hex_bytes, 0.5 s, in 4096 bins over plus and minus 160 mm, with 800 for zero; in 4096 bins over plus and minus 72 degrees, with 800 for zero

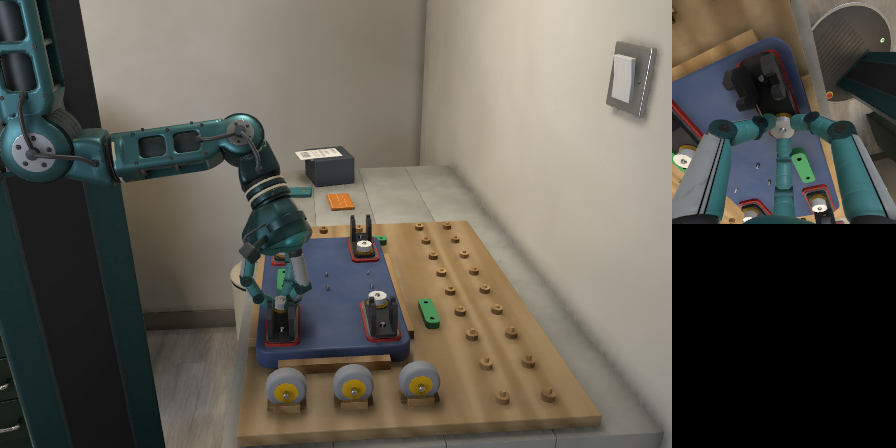R -88 448 757, 1 100 0, -68 0 73, 18, tips 0 -19 152, 15 8 151, -15 9 151. Base. Camera 1323, -1 40 92, 100 1 0

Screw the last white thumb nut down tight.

7FE8017FA7FF800807F9E8007CE82583C8278497BB818847800800800
